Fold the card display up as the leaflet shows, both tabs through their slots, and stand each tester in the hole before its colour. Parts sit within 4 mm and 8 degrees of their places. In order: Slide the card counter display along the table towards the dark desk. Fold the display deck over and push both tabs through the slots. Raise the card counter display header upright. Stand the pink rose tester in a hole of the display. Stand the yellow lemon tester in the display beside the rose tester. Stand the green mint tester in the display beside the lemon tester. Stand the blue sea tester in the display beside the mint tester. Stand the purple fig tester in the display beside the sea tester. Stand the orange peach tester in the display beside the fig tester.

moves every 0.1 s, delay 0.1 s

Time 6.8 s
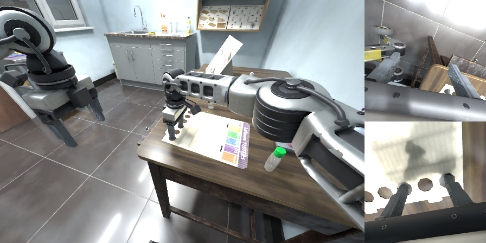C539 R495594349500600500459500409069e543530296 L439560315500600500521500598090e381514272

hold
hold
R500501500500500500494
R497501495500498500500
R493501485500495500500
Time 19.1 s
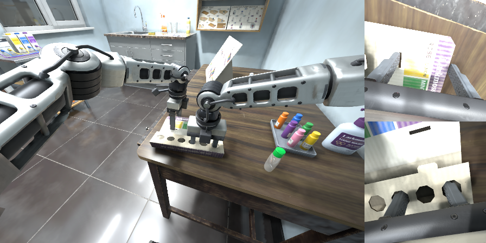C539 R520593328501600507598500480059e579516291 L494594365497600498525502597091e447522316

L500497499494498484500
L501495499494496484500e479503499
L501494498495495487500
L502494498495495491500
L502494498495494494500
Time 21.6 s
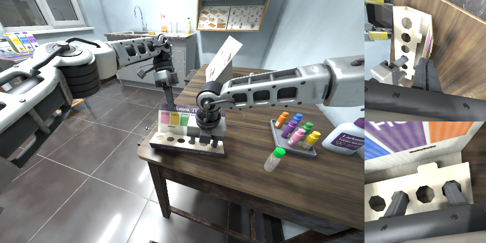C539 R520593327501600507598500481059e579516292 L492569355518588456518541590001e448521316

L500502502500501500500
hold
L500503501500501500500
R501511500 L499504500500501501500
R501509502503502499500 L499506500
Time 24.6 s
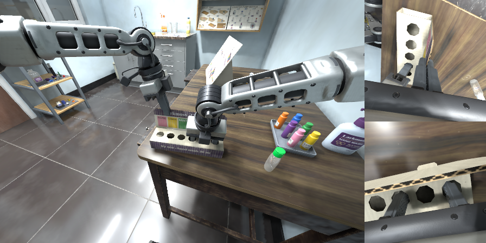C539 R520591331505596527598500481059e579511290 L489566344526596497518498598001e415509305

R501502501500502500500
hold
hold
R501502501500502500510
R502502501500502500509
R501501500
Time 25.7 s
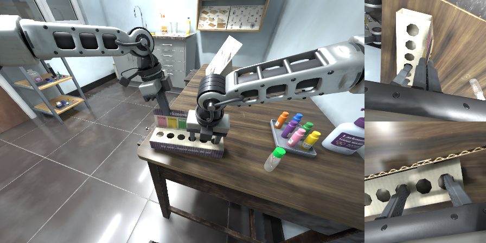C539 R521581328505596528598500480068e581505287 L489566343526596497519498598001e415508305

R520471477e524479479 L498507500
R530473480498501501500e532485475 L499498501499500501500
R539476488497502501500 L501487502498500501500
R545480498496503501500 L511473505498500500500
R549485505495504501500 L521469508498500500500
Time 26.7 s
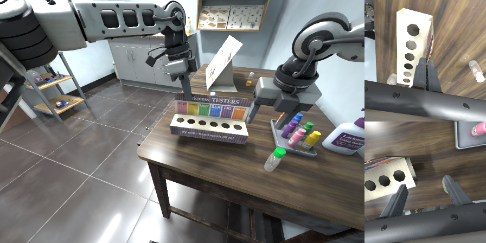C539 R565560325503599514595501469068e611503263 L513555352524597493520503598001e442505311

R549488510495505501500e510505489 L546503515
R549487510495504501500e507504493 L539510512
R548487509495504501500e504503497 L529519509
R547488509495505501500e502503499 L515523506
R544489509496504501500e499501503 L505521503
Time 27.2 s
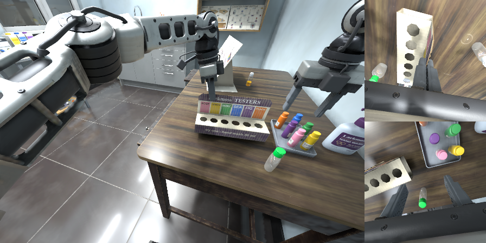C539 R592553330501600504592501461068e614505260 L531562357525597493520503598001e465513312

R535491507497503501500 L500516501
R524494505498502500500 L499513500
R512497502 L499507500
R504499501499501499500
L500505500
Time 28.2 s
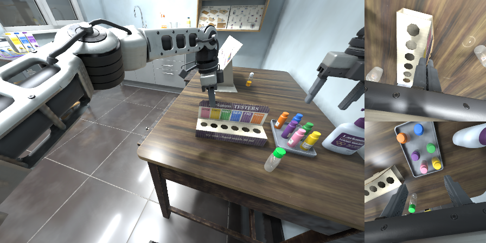C539 R604550332500600500591500458068e614506261 L531566357525597493519502598001e464514312

hold
R499500500500500500460 L500501501500500500525
R499500500500500500460
R500500500500500500470 L500500500
hold
L500499500
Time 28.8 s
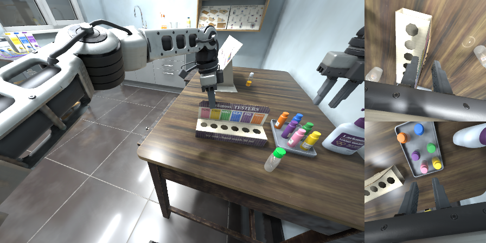C539 R603550332500600500591500458027e614505261 L531567357525597493519502598026e464515312

L498492500
L495482501499500500500
L487470498
L479463494
R499507501 L468466487
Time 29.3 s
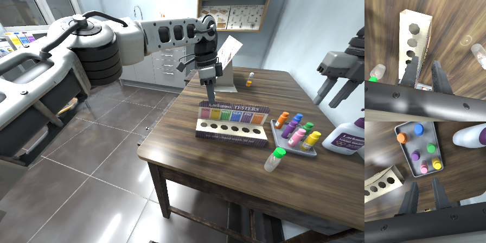C539 R603550332500600500591500458027e613506261 L527557357525597493519502598026e459508311

R499517503500499500500 L460475480
R499528504 L456481476
R499535503500499500500 L455482475
R499533501 L455482475e451487485
R500526501 L455482475e454489482
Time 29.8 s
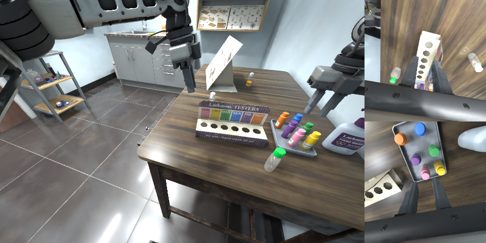C539 R603563333500600500591500459027e615511262 L504544346525596493519502598026e430499306

R500515500 L455483475e455493480
L455483475e457497478
R500500500 L454482475
L454482475
L455482475
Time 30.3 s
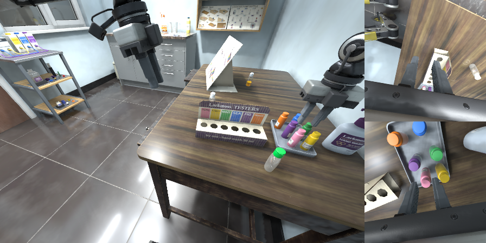C539 R603569334500600500591500459027e616513263 L480534332525596493519502598026e406498294

L455482475
L455482475
L454482475e472508473
L455482476
L457483477
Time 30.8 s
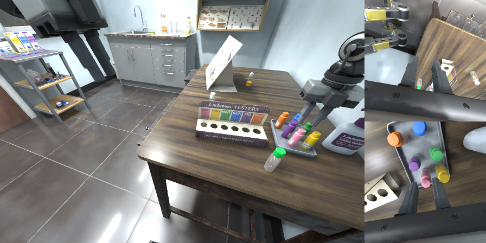C539 R603569334500600500591500459027e616513263 L453523317526596493519502598026e390503280

L465487481
L474490486
L486494492
L495498497
L499500500
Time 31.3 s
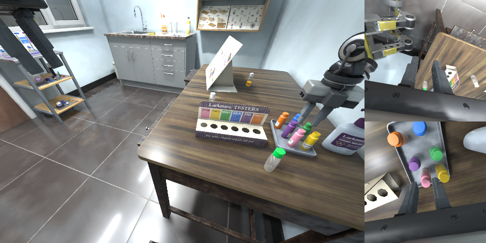C539 R603569334500600500591500459027e616513262 L441519311525597493520502598026e385507274

hold
hold
R498506497500499499500
R495514492
R496519493500499500500
R499519497
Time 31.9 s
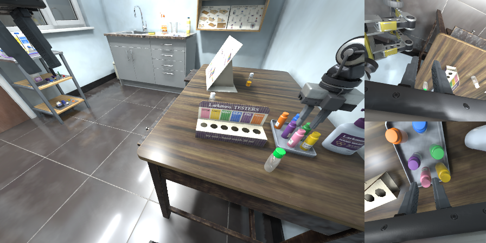C539 R602573332501600500592500460027e617514261 L441519311525597492520503598026e385507274

R500513499
R500505500
hold
hold
R500500500500500500488
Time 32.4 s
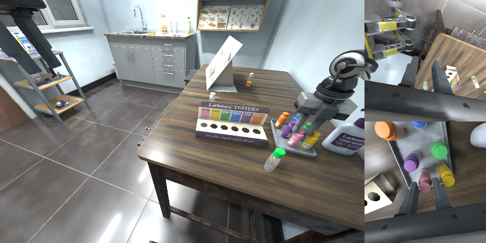C539 R602577331500600500592500460027e618516261 L441519311525597492520503598026e385507274

hold
hold
hold
R500496500500500500494
R500485500
R500472500
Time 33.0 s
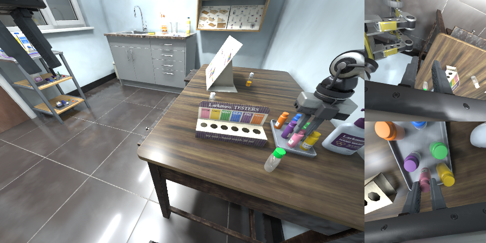C539 R602576331500600500592500460018e617515261 L441519311525597492520503598026e385507274

R499460500e495483498
R495456501e492480501
R484459504500499500500
R472470507500498500500
R460486510500497500500
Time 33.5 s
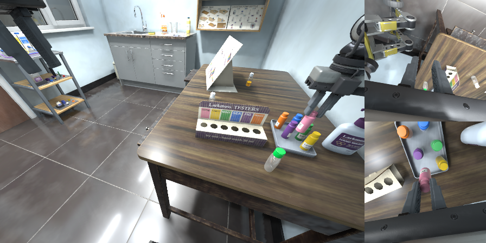C539 R597555332500600500592500461018e613506263 L441519311525597493520503598026e385507274

R453497512500496500500
R450502512500496500500
R450501512500496500500e475493521
R450501512500496500500e473493520
R450501512500496501500e471496521
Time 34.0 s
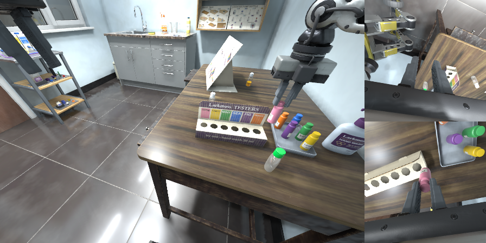C539 R568553339501600500595499469018e600503275 L441519311525597492520503598026e385507274

R450501512500496501500
R451501512500496500500
R451501512501496500500
R450501512501496500500
R450501513500496500500
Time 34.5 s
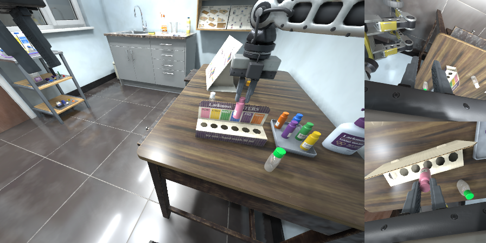C539 R544554345500600500597500475018e581503286 L441518311525597492520503598026e385507274

R453505512500497500500
R460514510501497500500
R471522507501497501500
R486526504e492510505
R497523501
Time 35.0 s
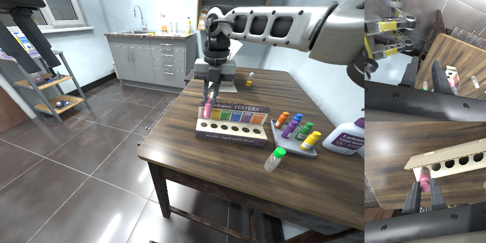C539 R523561350500600500598500481018e566508292 L441519311525597493520503598026e385507274

R501512499
R501503500
hold
hold
R500500499
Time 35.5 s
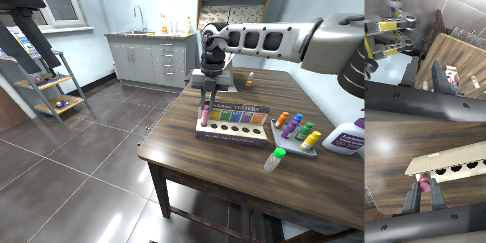C539 R523566350500600500598500481018e566510292 L441519311525597492520503598026e385507274

R499500497
R499500496
R499501497
R500503499
R500505500
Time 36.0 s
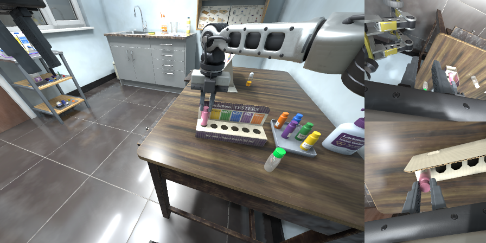C539 R522566349500600501598500481018e567509292 L441519311525597492520503598026e385507274

R500506500
R500506500
R501506500
R501505500
R500505500
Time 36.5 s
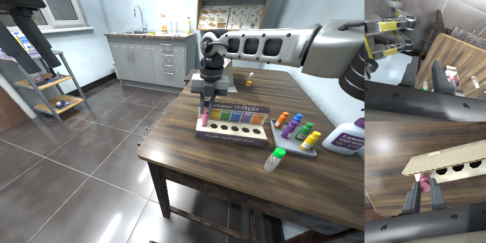C539 R523569349500600500598500481018e568511293 L441519311525597492520503598026e385507274

R500506500
R500506500
R500506500
R500506500
R500505500
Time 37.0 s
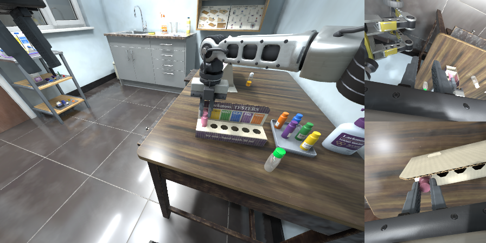C539 R523573349500600500598500481018e568512293 L441519311525597492520503598026e385507274

R500505500
R500505500
R500506500
R500506500
R500506500
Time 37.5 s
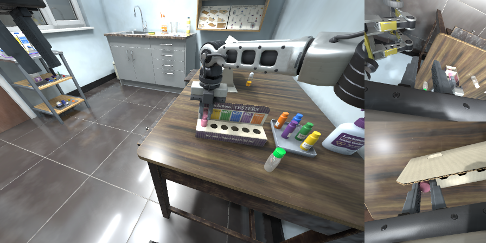C539 R523576349500600500598500481018e568514293 L441519311525597492520503598026e385507274

R500504500
R500502500
hold
hold
R500500500500500500510
R500500500500500500508
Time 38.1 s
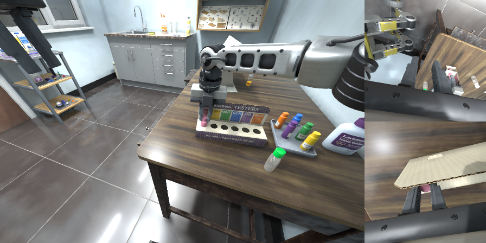C539 R523577349500600500598500481018e568514294 L441519311525597492520503598026e385507274

hold
hold
R500499500
R500491500
R500479500
R499466500
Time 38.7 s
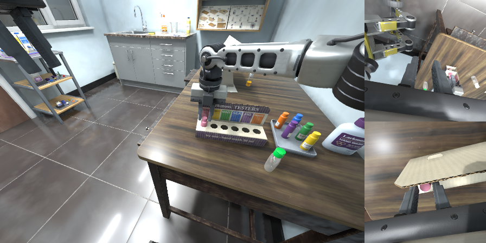C539 R523574349500600500598500481026e568512293 L441519311525597492520503598026e385507274

R500458500500501499500
R511460498499504499500
R525468494499508500500e516481490
R538482491500512500500e531484486
R545494489500515500500e539490484
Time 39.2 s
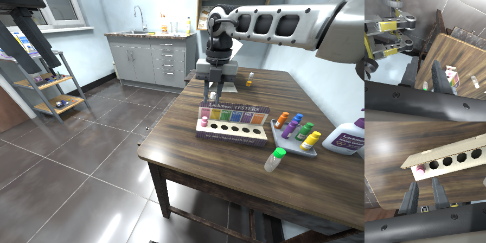C539 R530555348500600500596500472026e574503288 L441519311525597492520503598026e385507274

R549499488500516500500
R550500488500516500500
R549500488500516500500
R549500488499517500500
R549500488499516500500
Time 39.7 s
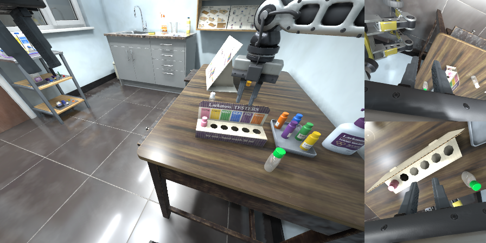C539 R556555341500600501583500445026e595502278 L441519311525596492520503598026e385507274

R549500488500516500500e527498477
R549500488500516499500
R549499488500516499500
R549500488499516500500
R549500487500516500500
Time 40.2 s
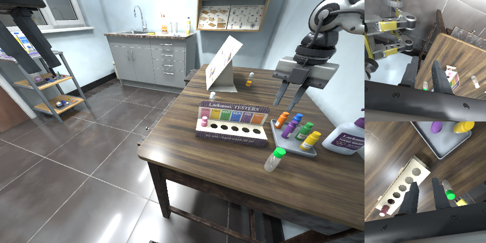C539 R583555334500600500563500422026e609503265 L441519311525597492520503598026e385507274

R549500488500516500500
R549501488500516500500
R541511490500514499500e512505485
R531524492500510499500
R517530496500506500500
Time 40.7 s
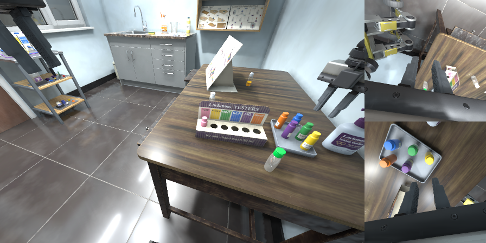C539 R608558328500600500538500408026e617507256 L441519311525597493520503598026e385507274

R507528499
R501517500
R499506500
R499501500
hold
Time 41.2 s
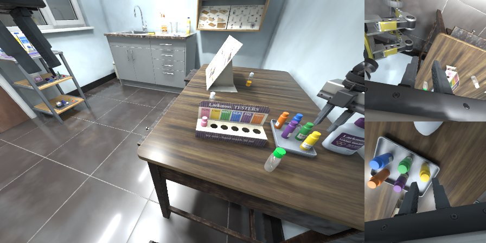C539 R611568327500600500535500406026e619510256 L441519311525597492520503598026e385507274

R500501500
R500507500
R500516501
R501521501499499500500
R501520500
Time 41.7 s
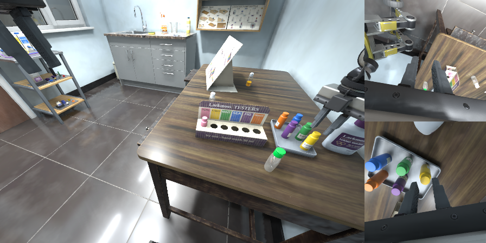C539 R611573328500600500536500407026e619512257 L441519311525597492520503598026e385507274

R500513500
hold
hold
hold
R500500500500500500488
hold
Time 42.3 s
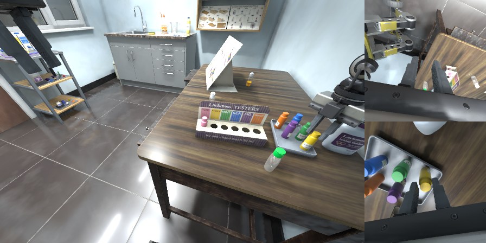C539 R611577328500600499536499407026e619514257 L441519311525597492520503598026e385507274

hold
hold
R500495500
R500484500500500500494
R500470500
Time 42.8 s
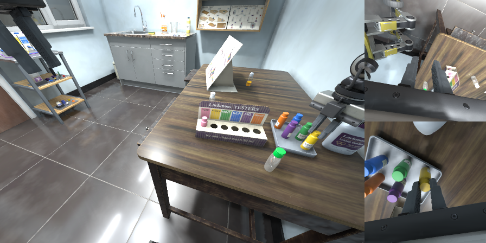C539 R611574328500600500536499407018e619513257 L441519311525597492520503598026e385507274

R500457500e495483498
R494453502501498500500e492480500
R480462505500493500500
R467475508500488500500
R458489511500485500500
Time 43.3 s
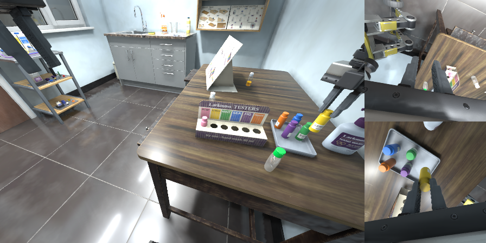C539 R603553330500600500545500411018e615504259 L441518311525597492520503598026e385507274

R453498512500483500500
R452502512500482500500
R452501512500482501500e481494520
R452501512500482501500e478494521
R452501512500483500500
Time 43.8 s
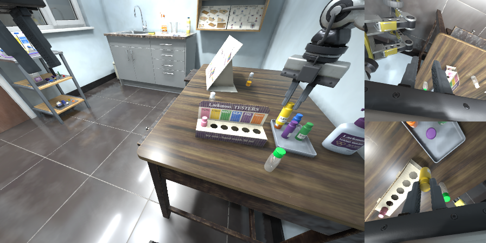C539 R577554336500600500572500430018e605502270 L441519311525597493520502598026e385507274

R452501512500483500500
R452500512500482500500
R452500512501482500500
R452501512501482500500
R453501512500483500500e466501518
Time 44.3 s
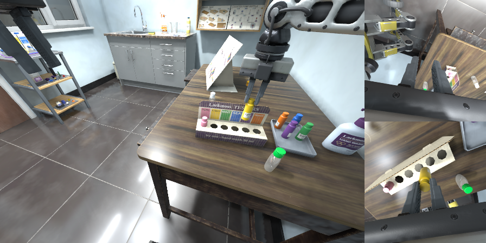C539 R551554343500600500591500458018e589502282 L441519311525597493520503598026e385507274

R455504511500483501500e465502518
R459513510500485501500
R469521508501489500500
R484526504501494500500
R496524501
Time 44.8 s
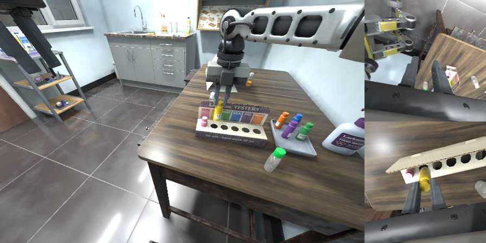C539 R532563347500600500598500481018e575506289 L441519311525597493520503598026e385507274

R501513500
hold
R500499500
hold
R500501500
R500503499
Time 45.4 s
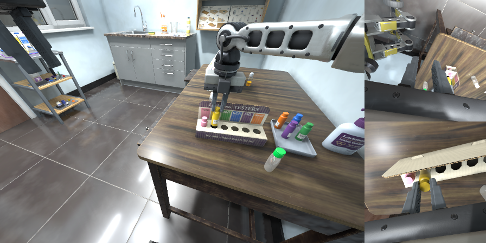C539 R532565347500600501598500481018e576508290 L441519311525597492520503598026e385507274

R500506498
R500508499
R500509500
R501512500
R501514500
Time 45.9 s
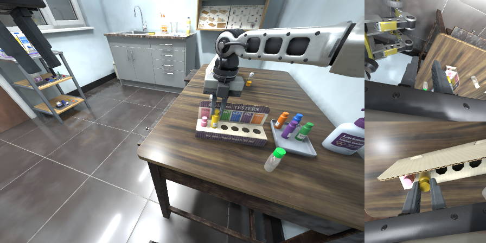C539 R532570347500600501598500481018e577510290 L441519311525597492520503598026e385507274

R500515500
R499515500
R500513500
R500508500
R500503500
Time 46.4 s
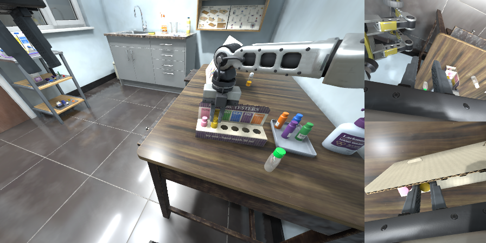C539 R532577347500600501598500481018e577513291 L441519311525597492520503598026e385507274

hold
hold
R500500500500500500510
R500500500500500500508
hold
hold
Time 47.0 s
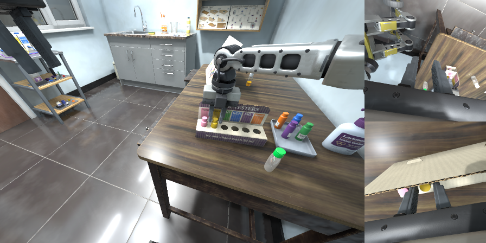C539 R532577347500600501598501481026e577513291 L441519311525597492520503598026e385507274

R500496500
R500486500
R500473501
R500460501499500500500e493481496
R503456500500501499500
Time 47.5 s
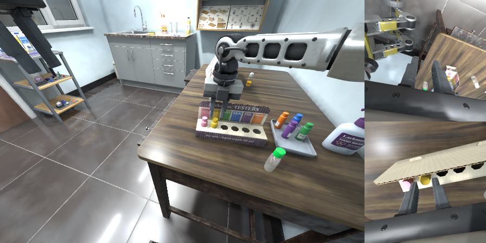C539 R532567347500600500598500481026e576508290 L441519311525597492520503598026e385507274

R511458497502504498500
R521468494504507497500
R532484492506510496500
R539496490507513496500
R541500489508514496500
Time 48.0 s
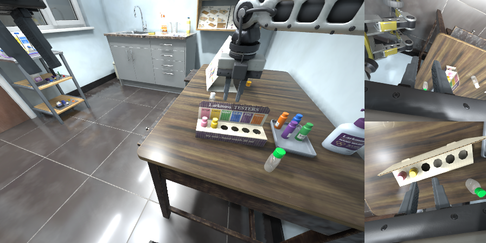C539 R548553343507599510593497463026e586500282 L441519311525597492520503598026e385507274

R541499489508513495500e529490476
R541499489508513495500e526491476
R541499489508514495500e525493476
R541499489508514495500
R541499489508513495500
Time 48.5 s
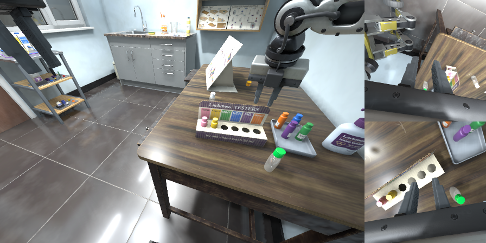C539 R570553337520595522580497440026e601496269 L441519311525597492520503598026e385507274

R541500488508513495500
R542502490507514495500
R543505495506515496500
R544511500504516497500e511506489
R544517505502516498500e508511497
